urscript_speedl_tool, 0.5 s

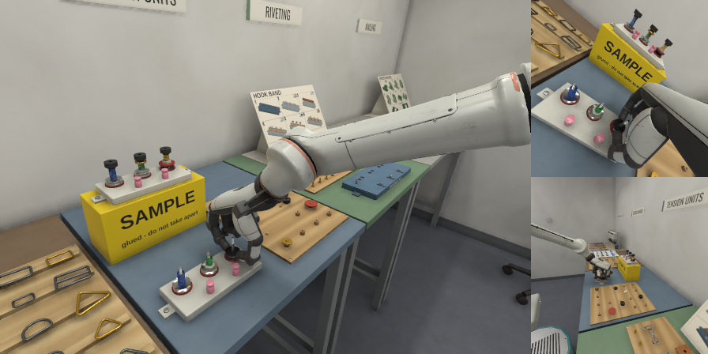R -51 429 514, 1 100 -1, -74 1 67, 15, tips 24 40 155, 25 89 157, 9 64 89, -14 60 79, -31 60 72. Camera 441, 2 42 91, 100 -5 0

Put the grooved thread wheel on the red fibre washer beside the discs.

speedl(in_tool([-0.001, -0.001, 0.001, 0.00, 0.00, 0.00]), a=5)
rq_move(223)
set_thumb([-0.001, -0.010, 0.003])
set_index([-0.002, 0.011, 0.003])
set_middle([0.000, 0.000, 0.000])
set_ring([0.000, -0.002, 0.001])
set_little([0.000, 0.000, 0.000])
